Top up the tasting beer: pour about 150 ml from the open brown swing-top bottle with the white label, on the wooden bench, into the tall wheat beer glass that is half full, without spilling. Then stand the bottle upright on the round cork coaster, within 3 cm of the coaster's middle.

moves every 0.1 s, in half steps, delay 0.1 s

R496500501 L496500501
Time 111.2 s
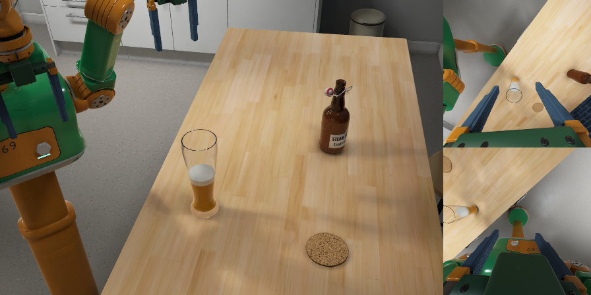C539 R414625419500600500414500449080e367586416 L470624497500600500586500551080e445586459

L499500502502502499500
L507502504505504497500
L519506508509510497500
L530510511516514495500
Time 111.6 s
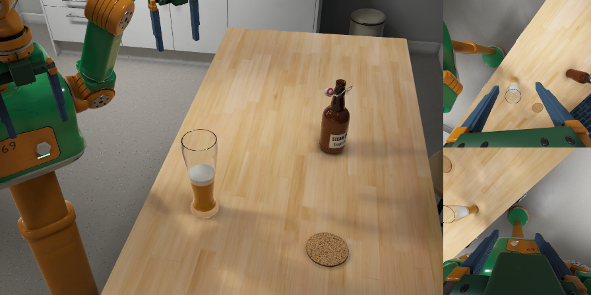C539 R414625419500600500414500449080e367586416 L471624497501600502587498549080e445587458

L541514517521520492500
L550516520526524489500
L554516521529526488500
L555514519529526488500
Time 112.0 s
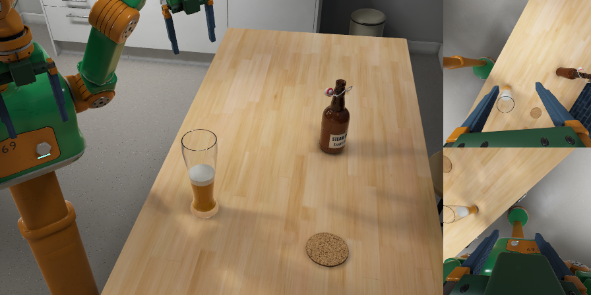C539 R414625419500600500414500449080e367586416 L481628501508598518593486534080e447589454

L557514519529526488500
L556512521529526488500
L556512521529526488500e502512480
L556512521529526488500
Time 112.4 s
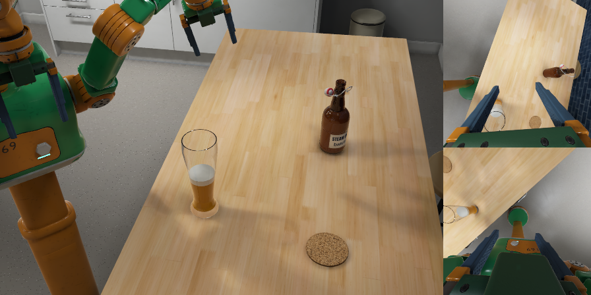C539 R414625419500600500414500449080e367586416 L493631505520592535596475512080e449592449

L557512519529526488500
L557512519529528488500
L557512518529528488500
L557512518529526486500
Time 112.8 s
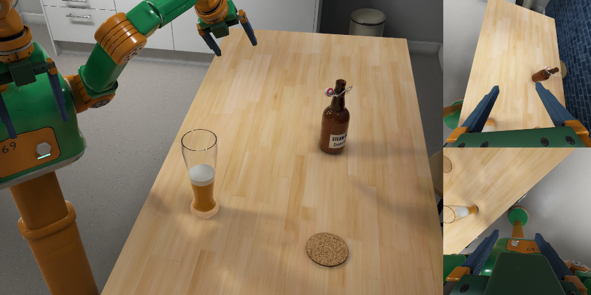C539 R414625419500600500414500449080e367586416 L506634508534581547594468487080e450595445

L557510518529526486500
L555510517529526488500
L555510517529526488500
L556510515529528488500
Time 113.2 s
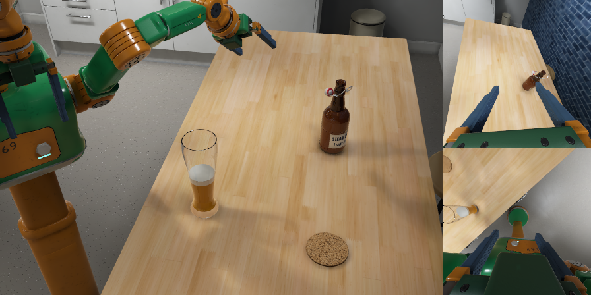C539 R414625419500600500414500449080e367586416 L519637512550567555586465463080e452597444

L556512515528528490500
L556512515528526490500
L556512515529526488500
L557512513529526488500
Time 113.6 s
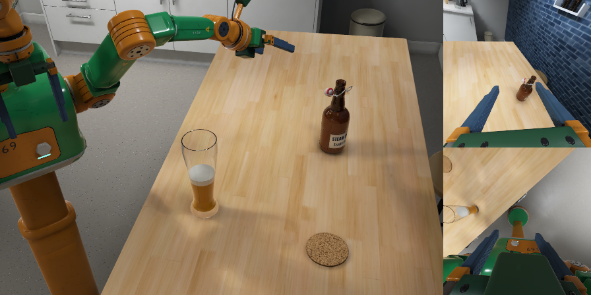C539 R414625419500600500414500449080e367586416 L532639515565551556575469441080e454595450

L555510511528528490500
L556510509529528488500e526504585
L558510507529528488500e536522567
L559510505529530488500e542534555
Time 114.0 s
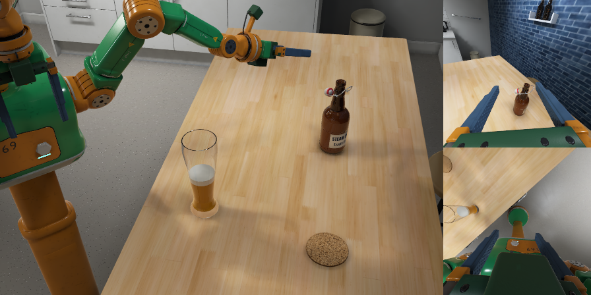C539 R414625419500600500414500449080e367586416 L544642518579534552560479423080e458593467

L557510505529528488500e543542544
L555510506529528488500e543552536
L548508508524526489500e540554527
L539508508521522492500
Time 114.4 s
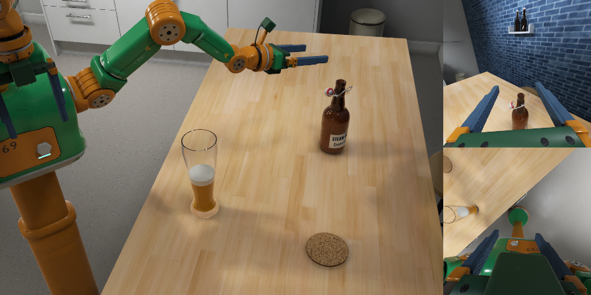C539 R415625419500600500414500449080e367585416 L557644519590518541543492410080e467601475

L527506506516516495500
L514502502509510497500
L504500501
L498498499501502498500
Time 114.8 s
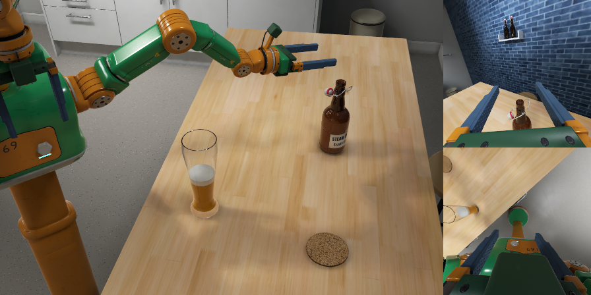C539 R415625419500600500414500449080e366586416 L563645520594511533534500406080e471608479

hold
hold
hold
hold
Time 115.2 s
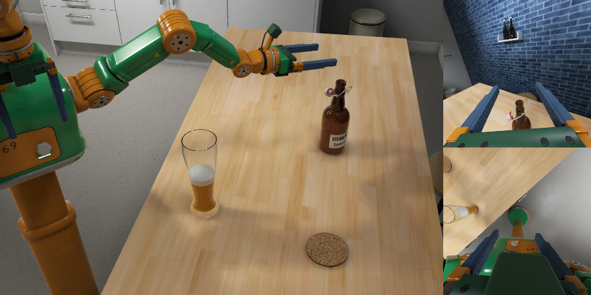C539 R414625419500600500414500449080e367586416 L563645520594510533533500406080e471609480

hold
L493498502
hold
hold
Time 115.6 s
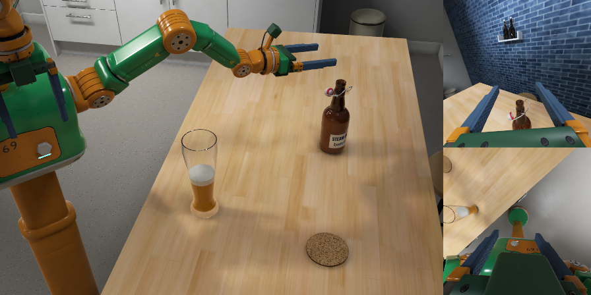C539 R414625419500600500414500449080e367586416 L563645520594511533533500406080e471609480

hold
hold
L503496503501500498500e501506511
L515490505502500494500e501514532
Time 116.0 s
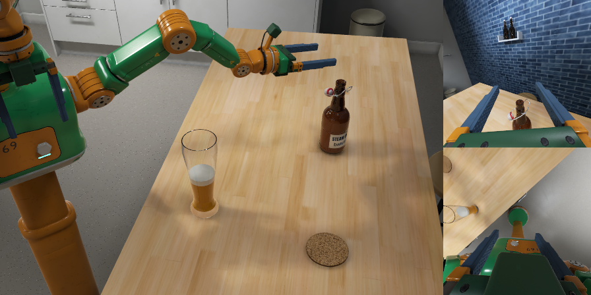C539 R414625419500600500414500449080e367586416 L563645520594510533533500406080e471608480

L525486508502500492500e499520546
L524486511502500494500e500522542
L512490508501500496500e501516525
hold
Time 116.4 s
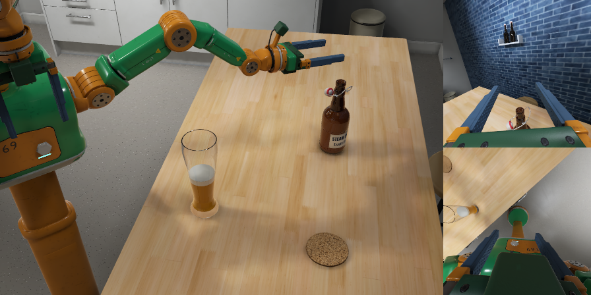C539 R415625419500600500414500449080e367585416 L568643522594506533533500406080e471611487

hold
hold
hold
hold
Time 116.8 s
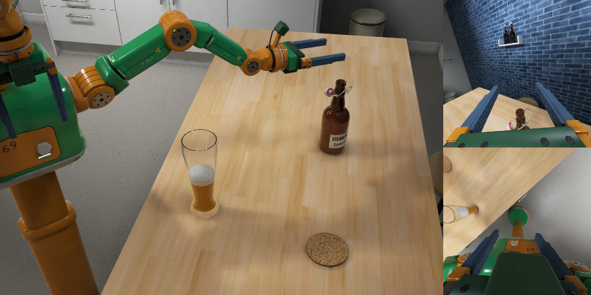C539 R414625419500600500414500449080e366585416 L568642522594505533533500406080e471612488

R498506501 L495504503
R498514501e506516502 L495512503e501520502
R496524501e505530504 L496522501e501530502
R496534501e505540504 L496532499e502540501
